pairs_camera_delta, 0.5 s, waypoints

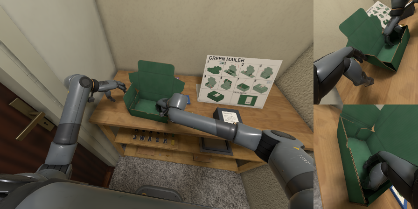R 32 50 738, -1 64 77, -50 -67 55, 40, tips 17 18 124, 26 75 125, 6 75 125, -15 75 121. L -222 -49 677, 18 50 85, -74 63 -21, 64, tips 17 -11 125, 27 -89 126, 6 -94 124, -17 -96 121. Base. Head 8 50. Camera 616, 0 -64 -76

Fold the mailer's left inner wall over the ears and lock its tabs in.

R: position x=+1 y=+7 z=+10 rotation rx=+0.6 ry=-0.2 rz=+0.3 grip=-15 thumb thumb_x=+3 thumb_y=+10 thumb_z=-1 index index_x=+0 index_y=+1 index_z=+0 middle middle_x=+0 middle_y=+0 middle_z=+0 ring ring_x=+0 ring_y=+0 ring_z=+0 | L: position x=+52 y=+4 z=+11 rotation rx=+3.2 ry=+19.3 rz=+12.3 grip=+3 thumb thumb_x=-1 thumb_y=+6 thumb_z=-1 index index_x=+0 index_y=+0 index_z=-2 middle middle_x=+0 middle_y=+6 middle_z=+0 ring ring_x=+0 ring_y=+7 ring_z=+0 | base forward=+0 left=+0 turn_left=+0.0 | head pan=+0.1 tilt=+0.0
